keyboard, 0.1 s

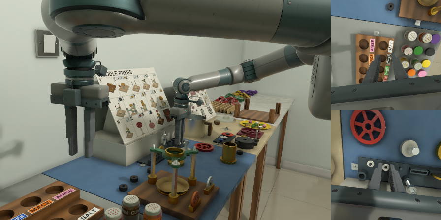R 84 417 1200, 0 100 0, -49 0 -87, 21. L -196 259 637, 0 100 0, 97 0 -24, 32. Base. Camera 449, 1 22 98, 100 -5 0

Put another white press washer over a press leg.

R> a4 r13 s14 x21
